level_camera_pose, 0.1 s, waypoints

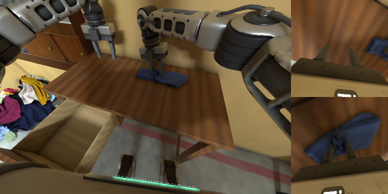R 54 287 399, 22 97 -12, 86 -25 -44, 34. L -180 226 438, 0 100 -1, 98 0 -18, 60. Base. Camera 1096, 0 77 64, 100 0 0
R514572350522597488586475456034 L455557359500600499598500482060 B500500500

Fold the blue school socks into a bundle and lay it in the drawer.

R512568351522597488586475456034 L455557359500600500598500482060
